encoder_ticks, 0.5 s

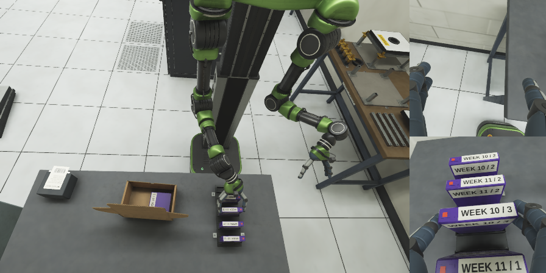R joints -13 0 95 41 -49 71, 625 -65 971, 75 0 -66, -1 -100 0, 96, tips 0 -57 145, 12 56 147, -12 56 147. L joints 36 -8 123 56 -100 59, 487 341 1065, 67 3 -74, 5 -100 1, 126, tips 0 75 145, 12 -74 147, -12 -74 147. Torso joints 756. Base. Camera 795 -292 1930, -50 10 -86, 2 99 10
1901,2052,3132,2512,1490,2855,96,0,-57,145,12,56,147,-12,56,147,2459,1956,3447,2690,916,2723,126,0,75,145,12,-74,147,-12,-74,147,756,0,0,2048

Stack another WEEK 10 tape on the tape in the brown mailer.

1912,2061,3336,2421,1327,3051,81,0,-33,146,12,38,147,-12,36,147,2459,1956,3447,2690,916,2723,126,0,75,145,12,-74,147,-12,-74,147,756,0,0,2048
